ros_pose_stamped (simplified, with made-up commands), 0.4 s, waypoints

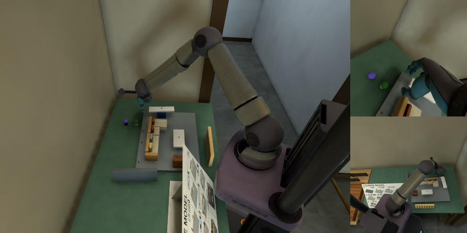R 650 -183 112, 1 -1 -100, 56 -83 1, 45, tips 14 17 124, 23 77 125, 6 76 125, -10 40 66, -21 39 60. Base. Camera 112 560 889, 31 -67 -68, -89 -45 4
pose: {position: {x: 0.6504, y: -0.1829, z: 0.1120}, orientation: {x: 0.956, y: 0.294, z: 0.004, w: 0.006}}
gripper: {position: 0.0446}
thumb: {thumb_x: 0.0144, thumb_y: 0.0169, thumb_z: 0.1240}
index: {index_x: 0.0233, index_y: 0.0766, index_z: 0.1253}
middle: {middle_x: 0.0065, middle_y: 0.0764, middle_z: 0.1253}
ring: {ring_x: -0.0097, ring_y: 0.0399, ring_z: 0.0660}
little: {little_x: -0.0212, little_y: 0.0388, little_z: 0.0596}
base: {forward: 0.0000, left: 0.0000, turn_left: 0.000}

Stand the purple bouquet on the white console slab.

pose: {position: {x: 0.7161, y: -0.1208, z: 0.0835}, orientation: {x: 0.942, y: 0.334, z: 0.002, w: -0.002}}
gripper: {position: 0.0450}
thumb: {thumb_x: 0.0145, thumb_y: 0.0168, thumb_z: 0.1240}
index: {index_x: 0.0232, index_y: 0.0772, index_z: 0.1253}
middle: {middle_x: 0.0065, middle_y: 0.0767, middle_z: 0.1253}
ring: {ring_x: -0.0098, ring_y: 0.0400, ring_z: 0.0662}
little: {little_x: -0.0209, little_y: 0.0390, little_z: 0.0587}
base: {forward: 0.0001, left: -0.0002, turn_left: 0.000}
